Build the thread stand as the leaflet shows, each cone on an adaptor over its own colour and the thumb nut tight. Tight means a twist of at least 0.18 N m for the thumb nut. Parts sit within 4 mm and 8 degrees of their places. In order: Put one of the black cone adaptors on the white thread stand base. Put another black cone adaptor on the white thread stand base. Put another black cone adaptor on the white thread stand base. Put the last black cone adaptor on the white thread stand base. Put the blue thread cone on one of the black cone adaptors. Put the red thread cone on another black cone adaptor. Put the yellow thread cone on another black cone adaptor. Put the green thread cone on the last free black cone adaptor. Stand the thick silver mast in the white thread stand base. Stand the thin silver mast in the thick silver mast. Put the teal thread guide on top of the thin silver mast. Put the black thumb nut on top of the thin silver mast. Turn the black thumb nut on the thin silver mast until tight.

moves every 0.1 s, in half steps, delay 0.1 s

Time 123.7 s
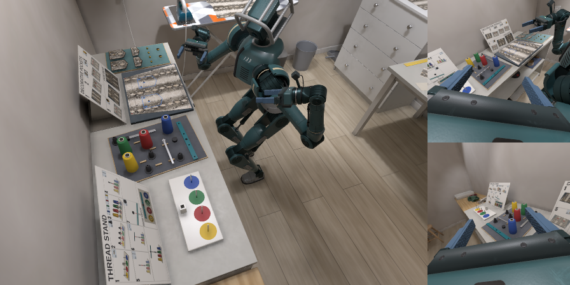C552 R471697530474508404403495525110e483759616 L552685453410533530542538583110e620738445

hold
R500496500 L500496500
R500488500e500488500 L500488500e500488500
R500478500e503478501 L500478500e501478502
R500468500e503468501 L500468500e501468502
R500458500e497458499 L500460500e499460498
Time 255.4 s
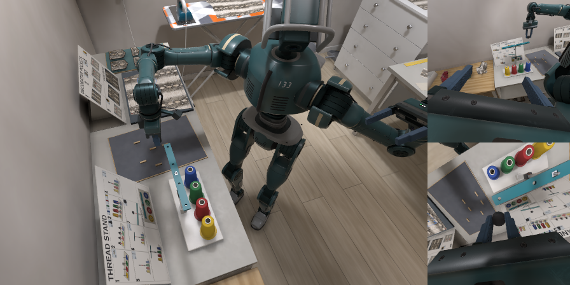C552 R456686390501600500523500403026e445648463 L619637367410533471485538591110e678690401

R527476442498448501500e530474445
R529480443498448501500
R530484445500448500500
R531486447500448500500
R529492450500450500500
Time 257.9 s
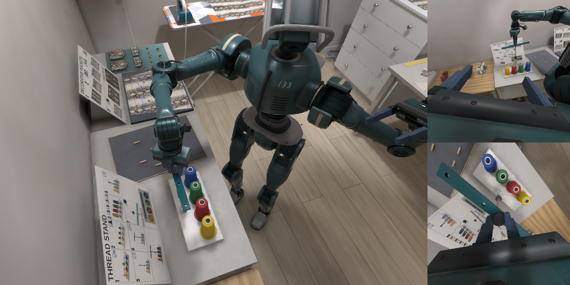C552 R474692363501600500597499477026e460648436 L619637367410533471485538591110e678691401

hold
R497504499501500502500
hold
R500504500
R500504500500504500500
R498504501500526500500
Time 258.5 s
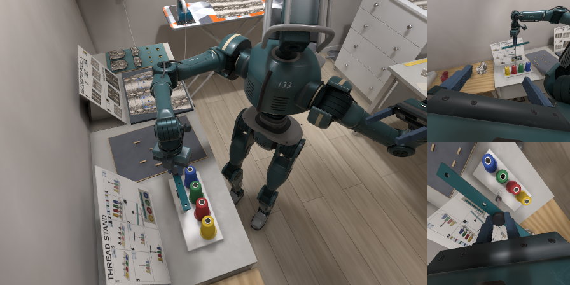C552 R474692363501600500597499477026e460648436 L619637367410533471485538591110e678691401

R497504499500554500500
R499504498500580500500
R500504500500600500500
R500504500500608500500
R498504501500608500500
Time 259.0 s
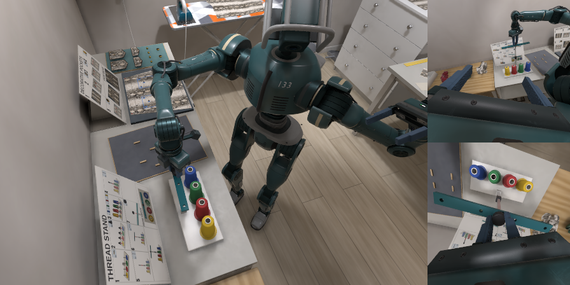C552 R474693363501600500569499427026e460648436 L619637367410533471485538591110e678691401

R500504500500608500500
R500504500500608500500
R500504500500608500500
R500504500500608500500
R500504500500608500500e500490504
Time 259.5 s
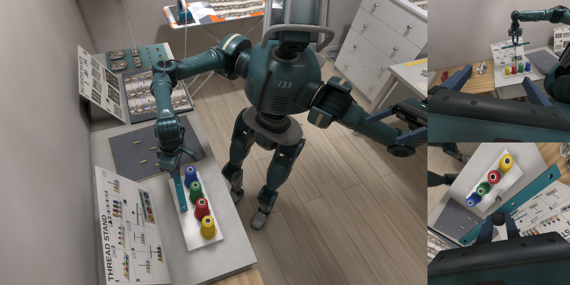C552 R474693363500600500464500407026e460647436 L619637367410533471485538591110e678691401

R499504498500608500500
R499504498500608500500
R500504500498608501500
R500504500498608501500
R499504498497608499500
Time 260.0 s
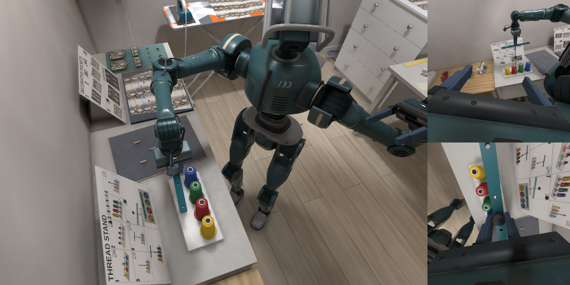C552 R474693363500600500402500482026e460645436 L619637367410533471485538591110e678691401

R499504498497608499500
R500504500500608500500
R500504500500608500500
R500504500499608498500
R500504500499608498500
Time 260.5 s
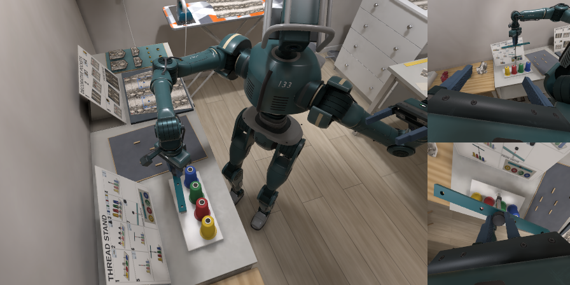C552 R474693363500600500426500568026e460644437 L619637367410533471485538591110e678691401

R499506498499608498500
R499506498499608498500
R502504499499608498500
R502506499497608499500
R501506497498606501500
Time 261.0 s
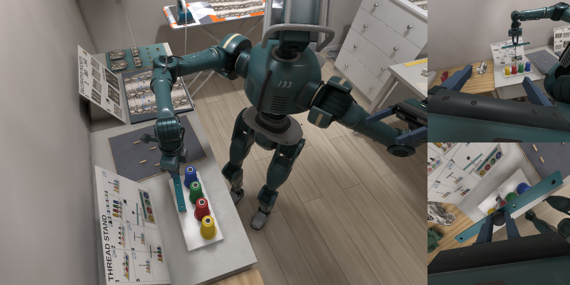C552 R474693363500600500520500598026e461643437 L619637367410533471485538591110e678691401

R499504498499590498500
R499504498499570498500
R499504498498540501500
hold
hold
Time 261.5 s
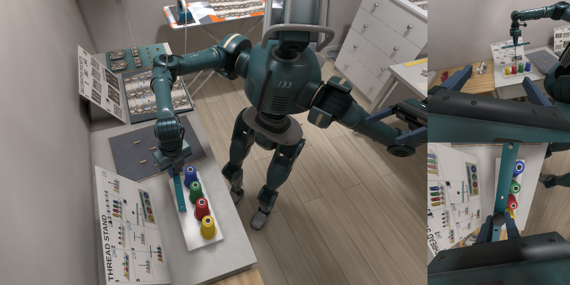C552 R474693363500600500580500560026e461642437 L619637367410533471485538591110e678691401

hold
R500500500500500500500
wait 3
R499502498498474501514
R499504498498444501512
R500504500500418500500
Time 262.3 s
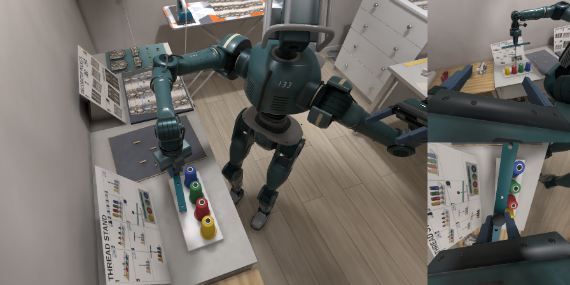C552 R474693363500600500575500566030e461642437 L619637367410533471485538591110e678690401

R500502500500402500500
R500500500500396500500
R500500500501394502500
R500500500501392502500
R500500500503392501500
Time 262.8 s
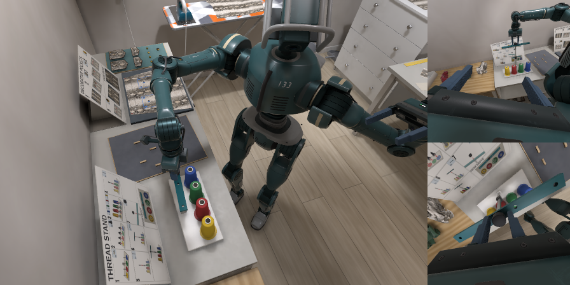C552 R474693363500600499494501600037e460644437 L619637367410533471485538591110e678690401

R500500500502394499500
R500502500500394500500
R500502500500392500500
R500500500500392500500
R500500500500394500500
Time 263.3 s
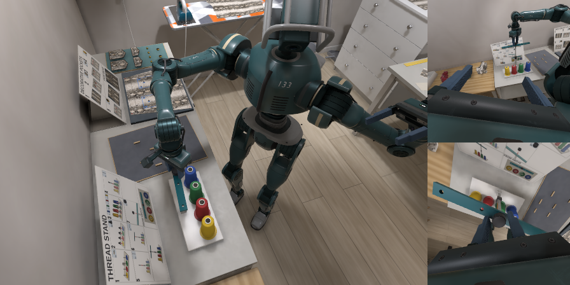C552 R474694363500600500411500546037e460646437 L619637367410533471485538591110e678690401

R500500500501394502500
R500500500501392502500
R500500500500392500500
R500500500500394500500
R500500500500394500500
